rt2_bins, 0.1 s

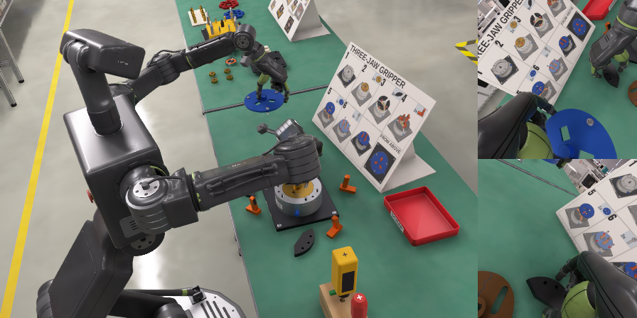R 552 30 15, -1 1 -100, 85 52 0, 30, tips 15 16 124, 15 78 125, 7 44 74, -10 40 66, -21 39 60. L 563 231 151, -14 9 -99, -80 57 16, 48, tips 15 -4 125, 15 -90 126, 6 -45 63, -10 -43 56, -22 -42 51. Base. Camera -37 -978 1003, 27 73 -63, 89 -44 -12

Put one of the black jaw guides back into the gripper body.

0 128 128 128 128 128 128 194 128 128 128 128 128 128 128 128 128 128 128 128 128 128 128 128 128 128 128 128 128 166 128 128 128 128 128 128 128 128 128 128 128 128 128 128 128 128 128 128
